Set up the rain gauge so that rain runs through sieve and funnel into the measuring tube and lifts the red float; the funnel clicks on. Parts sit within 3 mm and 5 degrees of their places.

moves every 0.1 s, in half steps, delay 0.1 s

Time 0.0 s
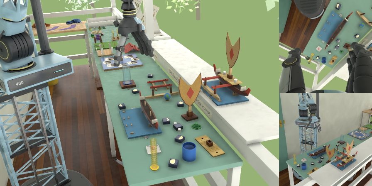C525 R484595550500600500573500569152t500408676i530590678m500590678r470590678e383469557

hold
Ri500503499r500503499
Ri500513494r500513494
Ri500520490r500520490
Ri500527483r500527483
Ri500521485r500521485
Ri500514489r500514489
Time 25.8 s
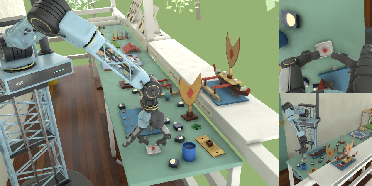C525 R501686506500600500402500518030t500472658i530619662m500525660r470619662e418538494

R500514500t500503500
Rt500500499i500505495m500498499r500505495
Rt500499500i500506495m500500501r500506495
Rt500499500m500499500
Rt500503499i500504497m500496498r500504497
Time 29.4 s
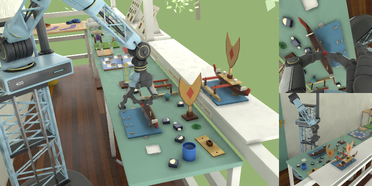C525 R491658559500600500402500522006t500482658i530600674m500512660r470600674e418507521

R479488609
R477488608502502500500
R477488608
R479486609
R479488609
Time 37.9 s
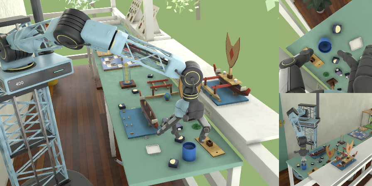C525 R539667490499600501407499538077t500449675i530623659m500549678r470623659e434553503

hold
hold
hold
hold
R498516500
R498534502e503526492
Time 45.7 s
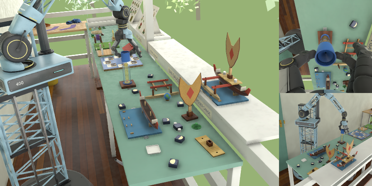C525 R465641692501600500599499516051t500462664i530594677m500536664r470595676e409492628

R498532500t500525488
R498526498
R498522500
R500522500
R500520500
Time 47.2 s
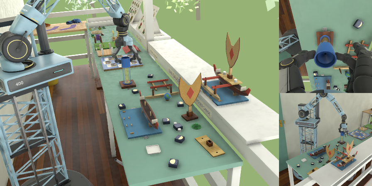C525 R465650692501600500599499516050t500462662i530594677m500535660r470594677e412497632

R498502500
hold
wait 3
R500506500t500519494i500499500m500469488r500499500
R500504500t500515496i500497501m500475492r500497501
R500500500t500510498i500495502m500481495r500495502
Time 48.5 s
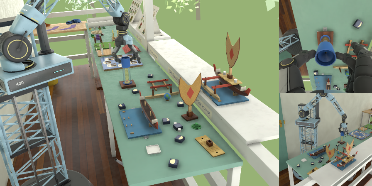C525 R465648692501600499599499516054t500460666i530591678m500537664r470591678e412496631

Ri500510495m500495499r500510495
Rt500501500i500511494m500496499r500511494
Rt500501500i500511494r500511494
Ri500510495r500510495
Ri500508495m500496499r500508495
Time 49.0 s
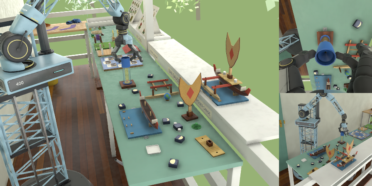C525 R465648692501600499599499516055t500459666i530606670m500538664r470606670e411495631

Rt500501500i500506496m500497499r500506496
Rt500501500i500503498r500503498
Rt500501500i500499501m500499500r500499501
R500492500t500500501i500497502m500500501r500497502
R500474500t500499501i500497502m500501501r500497502
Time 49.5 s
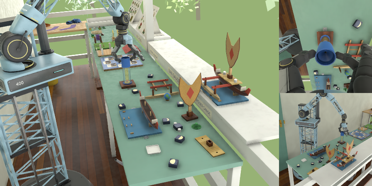C525 R465647692501600499599499516056t500459666i530612667m500539665r470612667e411495631

R500454498t500499502m500501502
R501434488500502500500t500499502m500501502
R506426475500506500500t500498504i500501499m500504506r500501499
R516442441498518500500t500495507i500508495m500506510r500508495
R523470408498528500500i500511492r500511492
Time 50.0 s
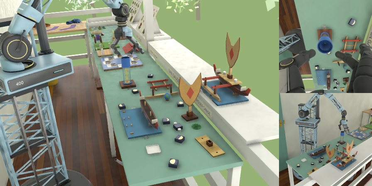C525 R466632686502600499600498509065t500455671i530613666m500544672r470613666e405487623

R529494392498534500500t500498503i500510492r500510492
R531506388498536498500
R531512390498534498500t500500499i500505496r500505496
R529512390498534500500i500505496r500505496
R531512388498534500500i500504496r500504496
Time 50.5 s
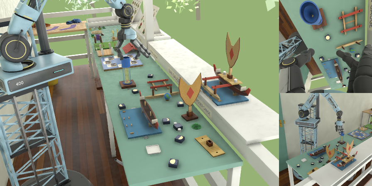C525 R474633657502600497597497477070t500452674i530623659m500546676r470623659e404482613

R531512390498534498500
R529514392496534498500i500503497r500503497
R529514390496536498500
R529514390498534498500
R529514390498534498500
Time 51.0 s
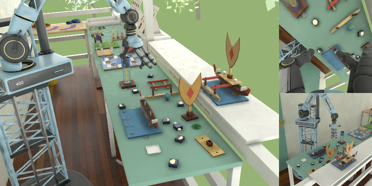C525 R483636627503600495585495447070t500452674i530622659m500546676r470622659e407482605

R531514390498534498500
R530514392498534498500
R530512392498534498500
R529512390498534498500
R529514390498536500500
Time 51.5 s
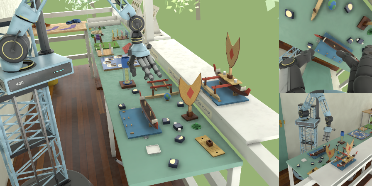C525 R491640598502600493564494423070t500452674i530622659m500546676r470622659e413484596

R531514390496536500500
R530514392496534498500
R529514392498534498500
R529514390498534498500
R533514391498534498500
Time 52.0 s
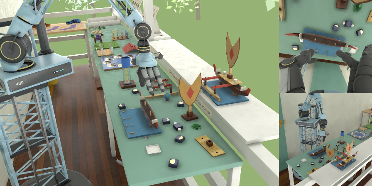C525 R499644568500600492535492407070t500452674i530622659m500546676r470622659e422490587

R538516395496534498500
R544520400498534498500
R556524403498534498500
R567526412498534496500
R576530425496534496500
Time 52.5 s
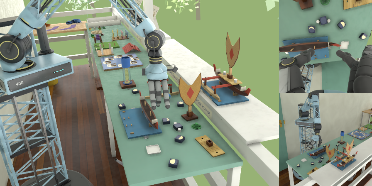C525 R513650541498600491503491400070t500452674i530622659m500546676r470622659e434502578

R585532436496534498500
R595538451498534498500
R600542463498530498500
R600546480498518498500
R597550497
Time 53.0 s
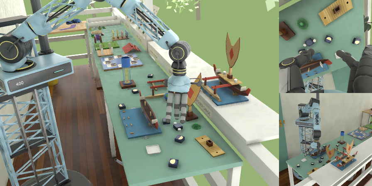C525 R538660529496599490476489404070t500452674i530622659m500546676r470622659e451528573

R584556524498500496500
R568556547
R547546555
R531536551
R520528542500500498500
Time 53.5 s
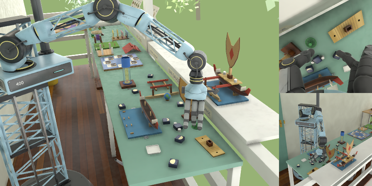C525 R554673539497599489475489404070t500452674i530622659m500546676r470622659e459548576

R517522536
R508514521
R503504506
hold
hold
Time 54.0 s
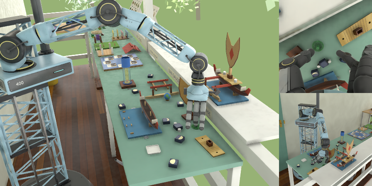C525 R556676544497599489475489404070t500452674i530622659m500546676r470622659e461552578

hold
R499506506t500502497i500502498m500498497r500502498
R501512510t500506492m500494492
R503516512t500508488m500492488
R503516512t500510487m500491487
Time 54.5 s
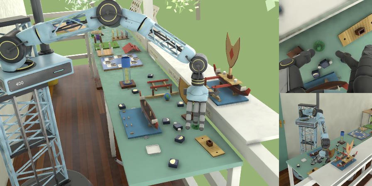C525 R557679545497599489475489404058t500458667i530621660m500539669r470622660e461554579

R501514512t500509491m500491492
R503514512m500490496
R503514512t500504498m500490499
R503516510t500503500m500494499
R501516508t500503501m500496500
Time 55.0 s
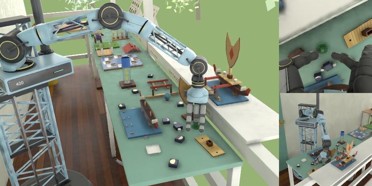C525 R558683549497599489475489404033t500469656i530621660m500525660r470621660e462557580

R499520506t500505502
R500520504t500503500m500499499
R500520502t500502500i500501499m500499499r500501499
R500518500t500502500i500503497r500503497
R500516500t500499500i500503497m500499500r500503497
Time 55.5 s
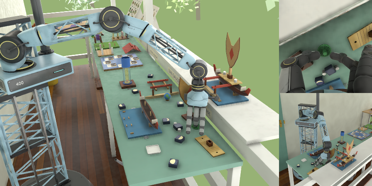C525 R558688550497599489475489404027t500472658i530620661m500523659r470620661e463561580

R500510500t500500499i500502498r500502498
Rt500501500i500504496m500500501r500504496
Rt500502500
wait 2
Rt500503500i500505495m500496500
R500500498t500505500m500495499
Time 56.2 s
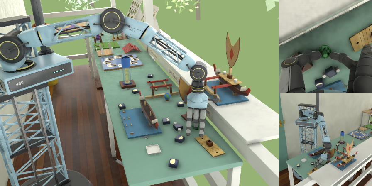C525 R558690550497599489475489404025t500474658i530619662m500523660r470620662e463562580

Rm500495499
Rt500504500m500495500
R500498500t500503500m500495500
Rt500503500m500495500
Rt500504500m500495500
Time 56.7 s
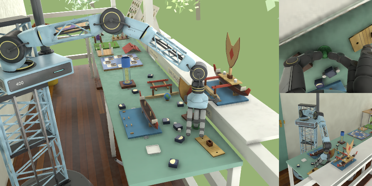C525 R558690549497599489475489404012t500480658i530619662m500515660r470620662e463562580

R500500500t500504500m500495500
Rt500500499i500505496m500498499
Rt500501498i500502498m500495497r500502498
Rt500503497i500497502m500493495r500497502
Ri500493506r500494505
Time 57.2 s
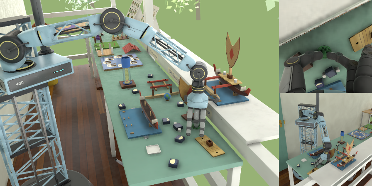C525 R558690549497599489475489404008t500481657i530617663m500513660r470617664e463562580

R500494500t500505498i500494505m500493497r500494504
R500488500i500496503r500496502
R498476496i500496503r500497502
R497462490r500493504
R492448475i500498501r500492505
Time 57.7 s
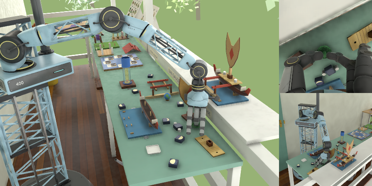C525 R558685549497599489475489404008t500481657i530610669m500512660r470608670e462559580

R484436458
R470430441r500495502
R457430429i500497502
R440432436i500495503r500497501
R424436458i500496502r500495502
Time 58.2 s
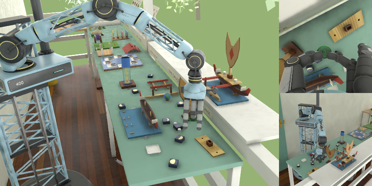C525 R549667534498599489475489404008t500481657i530605672m500512660r470599674e456539574

R409440485
R401446510i500498501
R401452529i500496502
R403456543
R410460560500496504500
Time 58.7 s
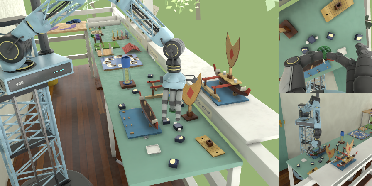C525 R523653537498599489475489404008t500481657i530600674m500512660r470595676e442512579

R418466574500492504500i500497501m500492496
R429470586500488502500
R439474595500484502500
R448478601500480502500i500497501
R458482606500480502500
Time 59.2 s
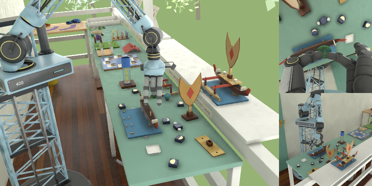C525 R505645559499599489487489401008t500481657i530596676m500512660r470595676e427495591

R465486609502482502500
R467486609502482502500
R467486609500482502500
R467486609500482502500
R467486609500480502500
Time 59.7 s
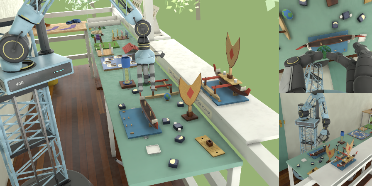C525 R496642589501599488505488401007t500481657i530595676m500512660r470595676e416489604

R468484607502480500500
R465486609502482500500
R467486609500482500500
R470486608500482500500
R468486607500482502500
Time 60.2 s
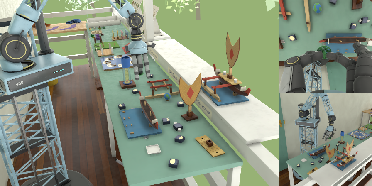C525 R487638619503599489522488403007t500481657i530595676m500512660r470595676e407485615

R466484607502480502500
R467486609502480500500
R470486608500482500500
R467488609500482500500
R465492609502480500500
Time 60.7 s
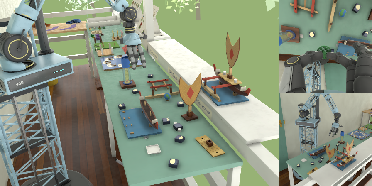C525 R478634648504599489539488409007t500481657i530595676m500512660r470595676e399484625

R466494607502482500500
R468498607500482500500
R467502609500480500500
R470504606502482500500
R470506598502486500500
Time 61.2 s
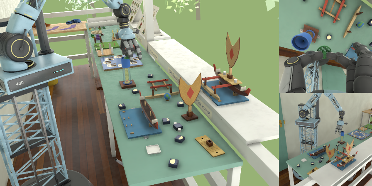C525 R469634677506599490554489417007t500481657i530595676m500512660r470595676e395487636

R474508582502490500500
R480506562e491516535
R486504539e492510525
hold
R500500500500500500500
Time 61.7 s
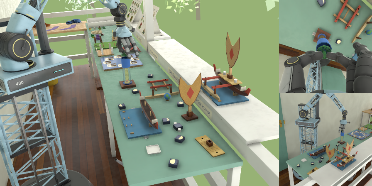C525 R465635692506599491558489419007t500481657i530595676m500512660r470595676e393490643

hold
hold
hold
R502508498495500510500
R504516498488500517500
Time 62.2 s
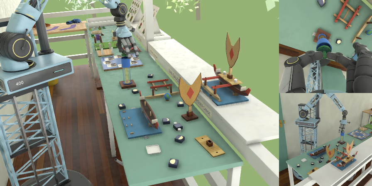C525 R465636691504599490558489420007t500481657i530595676m500512660r470595676e394491644

R506520499489500515500
R502516500
R498508500498500502500
R498504500
R502506502
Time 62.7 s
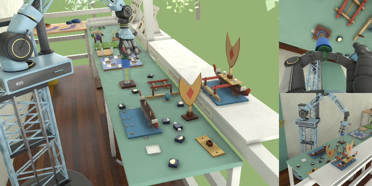C525 R466639691497599484559489420007t500481657i530595676m500512660r470595676e399497647

R504504502
R500504500502500496500
R498504498507500493500
R496504498509500489500
R494502495511500485500
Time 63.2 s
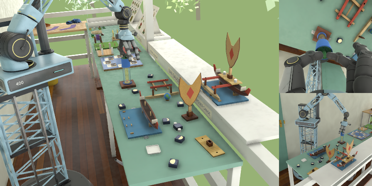C525 R466641692502599488559489420007t500481657i530595676m500512660r470595676e397495646

hold
hold
R502500498500500498500
hold
hold
